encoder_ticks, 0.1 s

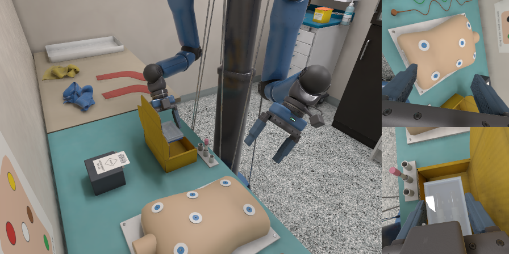R joints -1 -30 128 30 -79 -58, 317 -103 121, 30 49 -82, 85 -52 0, 68. L joints 31 -8 136 34 -102 -164, 427 279 255, 56 -31 -77, 35 -76 55, 94. Torso joints 814. Base. Camera 982 354 706, -71 -39 -58, -48 88 0
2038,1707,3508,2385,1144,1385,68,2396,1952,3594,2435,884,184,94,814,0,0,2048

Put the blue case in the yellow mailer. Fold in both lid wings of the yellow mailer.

2038,1708,3492,2388,1156,1378,59,2396,1952,3594,2435,884,184,94,813,0,0,2048
